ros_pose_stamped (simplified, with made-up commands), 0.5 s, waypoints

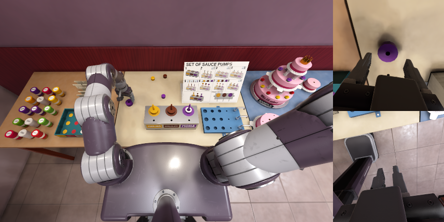R 139 -413 318, 0 0 -100, 0 -100 0, 21. L 538 281 67, 0 0 -100, -22 -97 0, 73. Base. Head 0 62. Camera 7 0 881, 47 0 -88, 0 -100 0
right_pose: {position: {x: 0.1393, y: -0.4130, z: 0.3178}, orientation: {x: 1.000, y: 0.002, z: -0.002, w: 0.002}}
right_gripper: {position: 0.0208}
left_pose: {position: {x: 0.5379, y: 0.2811, z: 0.0669}, orientation: {x: 0.994, y: -0.113, z: -0.001, w: 0.002}}
left_gripper: {position: 0.0731}
base: {forward: 0.0000, left: 0.0000, turn_left: 0.000}
head: {pan: 0.000, tilt: 1.081}

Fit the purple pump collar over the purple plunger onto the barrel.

right_pose: {position: {x: 0.1392, y: -0.4131, z: 0.3178}, orientation: {x: 1.000, y: 0.002, z: -0.001, w: 0.002}}
left_pose: {position: {x: 0.5406, y: 0.2823, z: 0.0157}, orientation: {x: 0.994, y: -0.113, z: -0.001, w: 0.002}}
